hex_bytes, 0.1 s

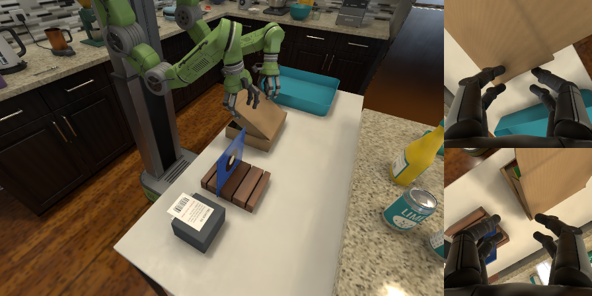R 87 419 646, 26 96 3, 81 -24 53, 57, tips 18 -37 147, 18 36 146, -18 36 147, -18 -36 147. L 228 498 892, 4 97 -26, -35 25 90, 43, tips 18 30 147, 18 -29 147, -18 -30 147, -18 30 146. Base. Camera 1443, 1 69 72, 100 -2 0

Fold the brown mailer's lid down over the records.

8208537D18167CF6957AB8007F38008008008008008138008007F38007FE8057FE800800800AD9800800800800800800800800800800800800800800800
